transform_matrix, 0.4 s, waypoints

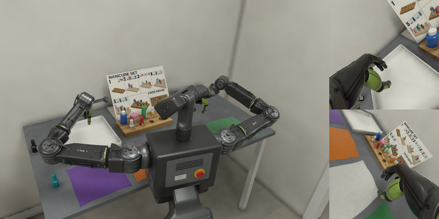R 399 -262 181, -2 0 -100, 71 71 -1, 38, tips 15 20 124, 24 73 125, 6 73 125, -10 41 65, -21 39 59. L 499 357 154, 8 1 -100, -99 -12 -8, 39, tips 15 -20 125, 24 -74 125, 6 -74 125, -10 -40 66, -22 -39 59. Base. Camera -776 376 967, 81 -29 -51, -31 -95 5
right matrix: -0.708 0.706 -0.018 0.399 0.706 0.708 -0.002 -0.262 0.011 -0.014 -1.000 0.181; gripper: 0.038; thumb: 0.015 0.020 0.124; index: 0.024 0.073 0.125; middle: 0.006 0.073 0.125; ring: -0.010 0.041 0.065; little: -0.021 0.039 0.059
left matrix: 0.120 -0.990 0.076 0.499 -0.993 -0.120 0.009 0.357 0.000 -0.076 -0.997 0.154; gripper: 0.039; thumb: 0.015 -0.020 0.125; index: 0.024 -0.074 0.125; middle: 0.006 -0.074 0.125; ring: -0.010 -0.040 0.066; little: -0.022 -0.039 0.059
base: 0.000 0.000 0.000

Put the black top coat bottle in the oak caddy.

right matrix: -0.708 0.706 -0.018 0.399 0.706 0.708 -0.003 -0.262 0.011 -0.014 -1.000 0.181; thumb: 0.015 0.019 0.124
left matrix: 0.282 -0.957 0.067 0.492 -0.960 -0.281 0.019 0.505 0.001 -0.069 -0.998 0.146; thumb: 0.015 -0.019 0.125; ring: -0.010 -0.040 0.065; little: -0.021 -0.039 0.060
